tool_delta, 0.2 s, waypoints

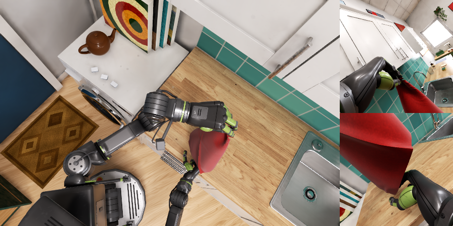R 210 1063 133, -19 29 94, 98 0 20, 36, tips 15 22 124, 23 72 125, 6 73 125, -10 40 66, -21 39 59. L 233 598 136, 79 59 -16, -57 81 12, 0, tips 14 -38 125, 24 -50 125, 6 -50 126, -10 -43 56, -22 -42 51. Camera 2083, 10 95 29, 99 -10 0

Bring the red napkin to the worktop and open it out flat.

R504505519500499500501t500500500i500500500m500500500r500500500l500500500 L500500500500500500501t504479492i497511495m499510494r500500500l501501500
